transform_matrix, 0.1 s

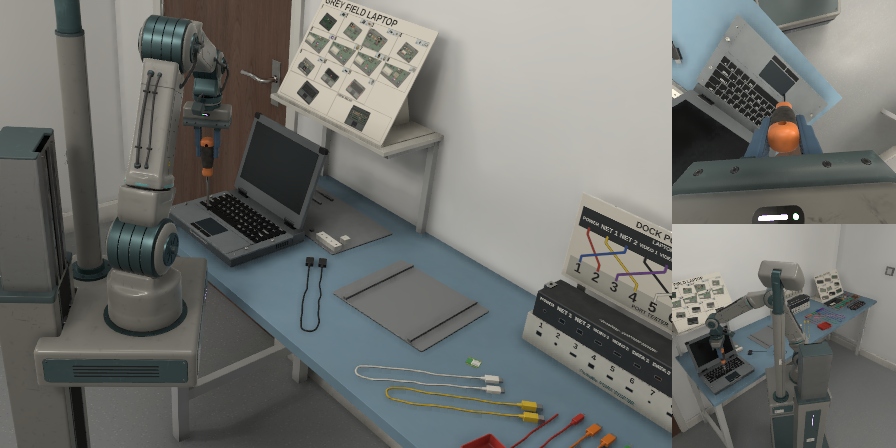R 157 468 230, 0 0 -100, -99 11 0, 31. Base. Camera 261 -1289 1013, 11 87 -48, 99 -9 8
matrix: -0.111 -0.994 0.000 0.157 -0.994 0.111 -0.001 0.468 0.001 0.000 -1.000 0.230; gripper: 0.031
base: 0.000 0.000 0.000

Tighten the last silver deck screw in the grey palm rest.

matrix: 0.336 -0.942 0.006 0.198 -0.942 -0.336 -0.007 0.413 0.009 -0.003 -1.000 0.231; gripper: 0.022
